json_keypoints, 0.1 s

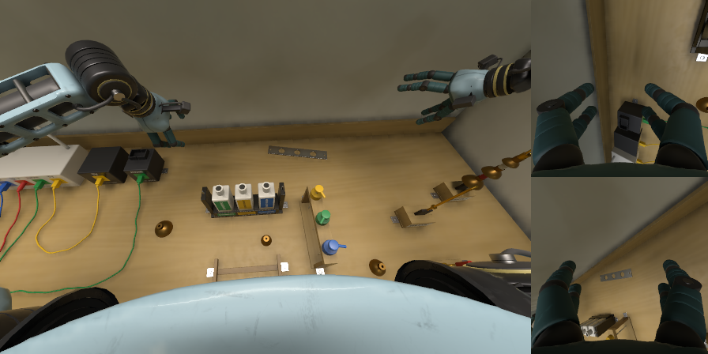R 535 -463 289, 61 37 -70, -31 -70 -64, 112, tips 19 -66 131, 19 66 131, -19 66 131, -19 -66 131. L 512 220 250, 43 -1 -90, -90 1 -43, 66, tips 19 41 131, 19 -42 131, -19 -42 131, -19 41 131. Base. Camera 121 -7 600, 53 -4 -85, -7 -100 0
{"right": {"points": [461.9, -506.6, 373.2, 555.9, -416.3, 331.4, 514.8, -508.7, 247.0], "thumb": [18.6, -65.9, 131.1], "index": [18.6, 65.8, 131.2], "middle": [-18.6, 65.8, 131.2], "ring": [-18.6, -65.8, 131.2]}, "left": {"points": [461.3, 221.8, 358.6, 473.4, 221.0, 231.7, 551.5, 219.8, 268.5], "thumb": [18.8, 40.9, 131.2], "index": [18.6, -41.6, 131.1], "middle": [-18.6, -41.5, 131.2], "ring": [-18.6, 40.9, 131.0]}, "base": [0.0, 0.0, 0.000]}

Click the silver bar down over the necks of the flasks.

{"right": {"points": [495.7, -467.9, 312.5, 550.7, -351.4, 266.4, 550.6, -456.9, 187.6], "thumb": [18.6, -65.8, 131.2], "index": [18.6, 65.7, 131.2], "middle": [-18.6, 65.7, 131.2], "ring": [-18.6, -65.7, 131.2]}, "left": {"points": [461.9, 221.7, 358.7, 474.3, 220.9, 231.8, 551.9, 219.8, 268.5], "thumb": [18.8, 41.7, 131.5], "middle": [-18.6, -41.1, 131.2], "ring": [-18.6, 41.0, 131.1]}, "base": [-0.1, -0.2, 0.000]}
